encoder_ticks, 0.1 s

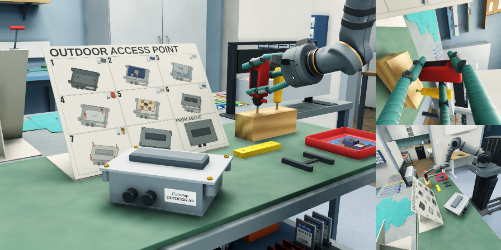R joints -60 103 55 103 -32 -69 97, 697 -122 183, 96 0 -27, 24 50 83, 67. Torso joints 801. Camera -75 696 314, 77 -59 -24, -60 -80 1
1366,3223,2673,3217,1685,1263,3147,67,801

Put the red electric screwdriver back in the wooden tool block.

1366,3225,2672,3219,1684,1262,3148,80,801
